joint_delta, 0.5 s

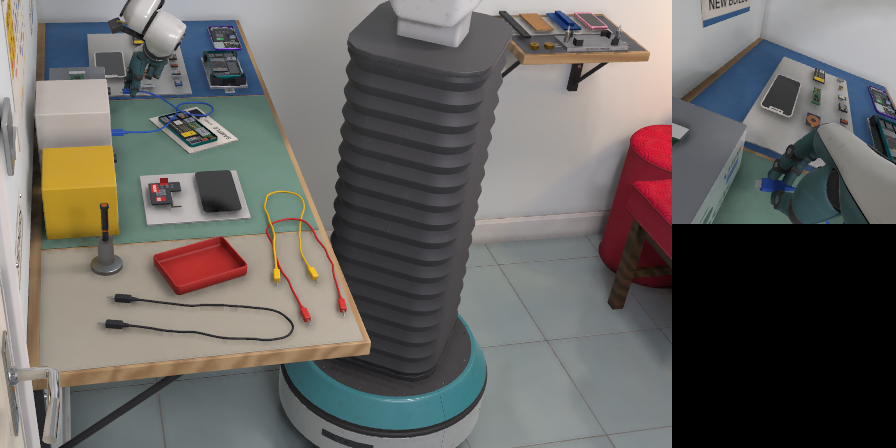R joints -29 84 88 -129 87 -17, 215 -623 56, 16 -28 -95, -86 -51 0, 6, tips 12 35 124, 25 53 126, 5 57 125, -11 43 56, -22 42 51. Torso joints 436. Base. Camera 1885 433 1020, -79 -26 -56, -36 93 8

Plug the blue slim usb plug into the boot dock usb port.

R469526496533474512494t506525490i495486494m500490495r500500500l500500501 B501499502
